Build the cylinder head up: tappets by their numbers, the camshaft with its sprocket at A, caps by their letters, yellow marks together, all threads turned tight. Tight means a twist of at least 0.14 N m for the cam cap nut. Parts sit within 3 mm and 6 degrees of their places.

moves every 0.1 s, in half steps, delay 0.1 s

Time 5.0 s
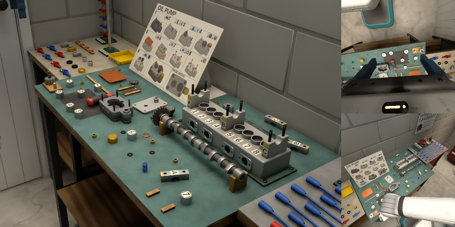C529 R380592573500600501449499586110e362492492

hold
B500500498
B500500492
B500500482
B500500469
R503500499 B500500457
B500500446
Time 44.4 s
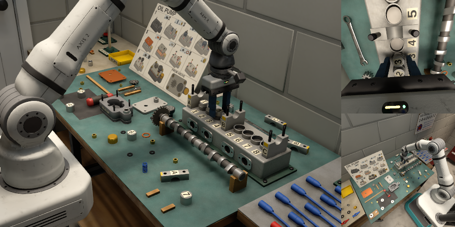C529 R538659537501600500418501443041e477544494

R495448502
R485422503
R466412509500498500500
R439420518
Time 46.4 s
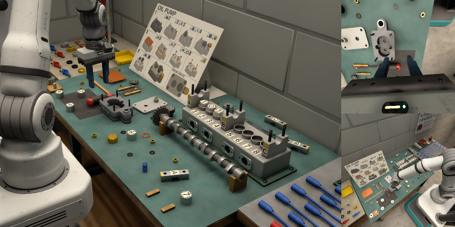C529 R437650566501600500424501436044e427527499

R384530537
R405548532499498502500
R434558523
R467554512
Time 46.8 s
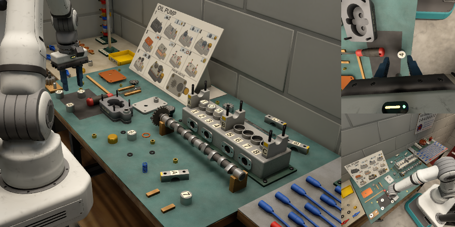C529 R416656572501600500425500434044e418531507

R491536504502498501500
hold
hold
hold
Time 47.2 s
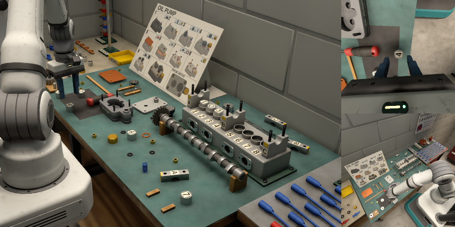C529 R412664574500600500425500433044e416535513

R500500500
R500508500
R498520499
R497534501
R496544500
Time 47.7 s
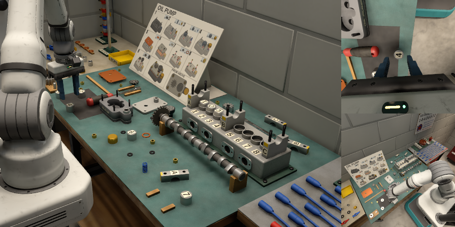C529 R412666573500600500425500433044e416536514

R498542499
R499534497
R500520500500500500476
hold
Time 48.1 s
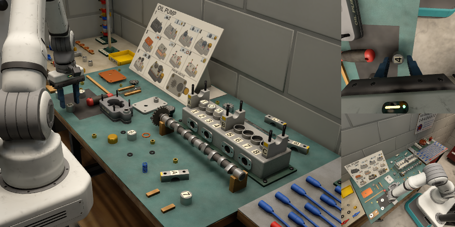C529 R412674573500600500425500433044e415540519

hold
hold
hold
hold
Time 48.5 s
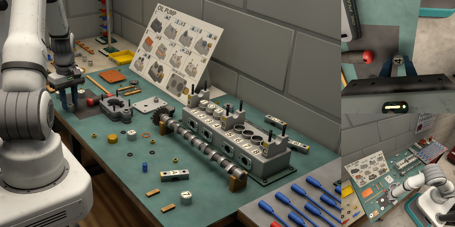C529 R412675573500600500425500433029e415540520

R500490500
R500476500
R504454497
R511428497500502500500
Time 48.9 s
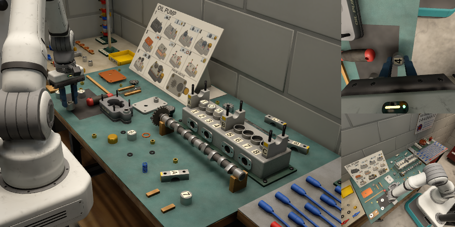C529 R412672573500600500425500433029e415539518

R525414490
R544412484
R566428476500502500500
R591446468
